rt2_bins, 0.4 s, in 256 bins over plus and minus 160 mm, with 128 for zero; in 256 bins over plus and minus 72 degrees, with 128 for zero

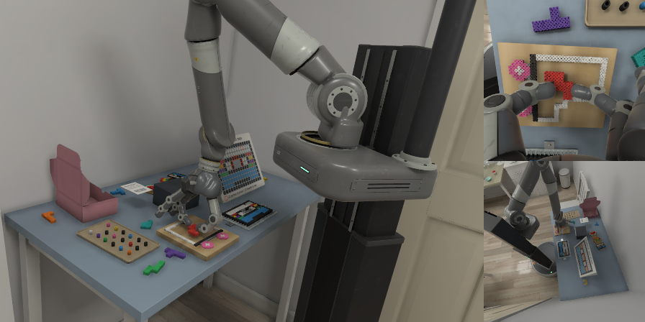R 318 -188 39, 19 12 -98, 58 -82 1, 21, tips 0 -25 158, 30 110 167, 0 20 160, -30 110 167. Base. Camera 564 683 527, -37 -88 -29, -93 35 13

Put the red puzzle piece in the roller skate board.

0 128 128 124 128 128 128 244 128 128 128 128 128 128 128 128 128 128 128 128 128 128 128
